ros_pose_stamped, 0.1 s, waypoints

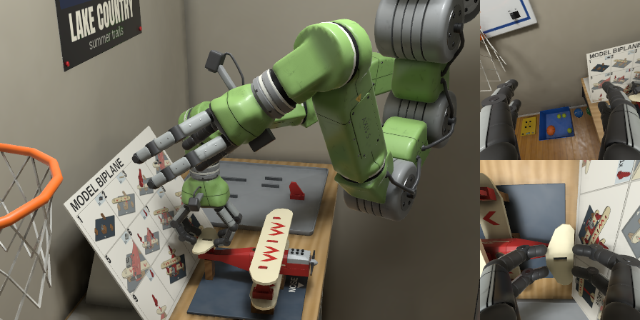R 461 233 94, 0 0 -100, 97 22 0, 34, tips 18 -25 131, 18 25 130, -18 25 130, -18 -25 130. L 339 545 409, 78 21 -58, 8 -97 -24, 126, tips 18 74 147, 18 -74 147, -18 -74 147, -18 74 147. Base. Camera -54 1204 715, 38 -85 -37, -91 -40 -2
right_pose: {position: {x: 0.4606, y: 0.2335, z: 0.0936}, orientation: {x: -0.623, y: -0.782, z: -0.002, w: 0.001}}
right_gripper: {position: 0.0340}
right_thumb: {thumb_x: 0.0185, thumb_y: -0.0250, thumb_z: 0.1305}
right_index: {index_x: 0.0184, index_y: 0.0250, index_z: 0.1303}
right_middle: {middle_x: -0.0184, middle_y: 0.0249, middle_z: 0.1302}
right_ring: {ring_x: -0.0184, ring_y: -0.0251, ring_z: 0.1303}
left_pose: {position: {x: 0.3388, y: 0.5452, z: 0.4094}, orientation: {x: -0.890, y: 0.015, z: -0.439, w: 0.125}}
left_gripper: {position: 0.1261}
left_thumb: {thumb_x: 0.0184, thumb_y: 0.0740, thumb_z: 0.1466}
left_index: {index_x: 0.0184, index_y: -0.0741, index_z: 0.1465}
left_middle: {middle_x: -0.0184, middle_y: -0.0741, middle_z: 0.1465}
left_ring: {ring_x: -0.0184, ring_y: 0.0741, ring_z: 0.1465}
base: {forward: 0.0000, left: 0.0000, turn_left: 0.000}

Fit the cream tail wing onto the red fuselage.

right_pose: {position: {x: 0.4584, y: 0.2338, z: 0.0859}, orientation: {x: -0.623, y: -0.782, z: -0.002, w: 0.001}}
right_gripper: {position: 0.0190}
right_thumb: {thumb_x: 0.0185, thumb_y: -0.0220, thumb_z: 0.1294}
right_index: {index_x: 0.0184, index_y: 0.0190, index_z: 0.1282}
right_middle: {middle_x: -0.0184, middle_y: 0.0199, middle_z: 0.1282}
right_ring: {ring_x: -0.0184, ring_y: -0.0190, ring_z: 0.1282}
left_pose: {position: {x: 0.3392, y: 0.5460, z: 0.4089}, orientation: {x: -0.890, y: 0.021, z: -0.438, w: 0.123}}
base: {forward: -0.0002, left: -0.0001, turn_left: 0.000}
